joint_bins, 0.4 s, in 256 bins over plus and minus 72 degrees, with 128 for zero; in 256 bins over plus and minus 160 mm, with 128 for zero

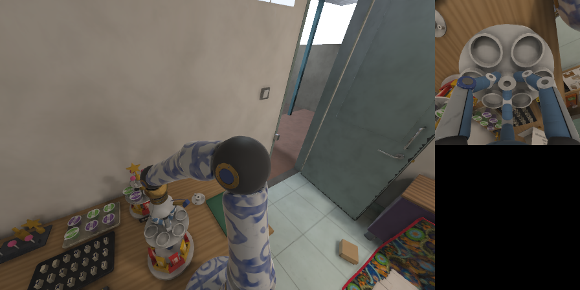R joints 28 13 53 121 -11 51 -93, 398 126 186, 0 3 -100, -55 84 3, 25, tips 0 -21 146, 18 10 146, -17 9 146. Torso joints 525. Base. Camera 17 107 769, 73 -42 -55, -50 -87 0

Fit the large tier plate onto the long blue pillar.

125 124 130 136 130 123 133 18 128 128 128 128 128 128 128 128 128 128 128 128 128
